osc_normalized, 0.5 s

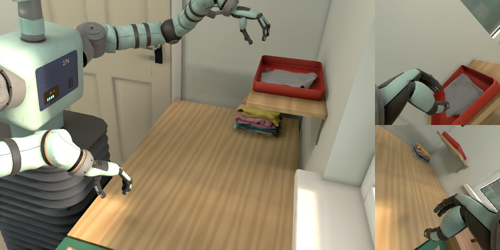R 381 -206 162, 8 6 -99, 81 57 10, 40, tips 12 13 105, 18 66 106, 3 66 105. L 645 282 449, 39 0 -92, -92 0 -39, 29, tips 12 -18 104, 18 -60 105, 3 -60 105. Base. Camera 727 -720 723, -25 82 -52, 95 30 2

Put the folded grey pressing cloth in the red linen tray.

[0.000, 0.000, 0.000, 0.000, 0.000, 0.000, 0.01, 0.000, 0.000, 0.000, 0.000, 0.000, 0.000, 0.000, 0.000, 0.000, -0.573, -0.027, -0.027, 0.002, 0.155, -0.009, 0.04, -0.001, 0.029, 0.000, 0.000, -0.030, 0.000, 0.000, -0.028, 0.000, 0.000, 0.000, 0.000]
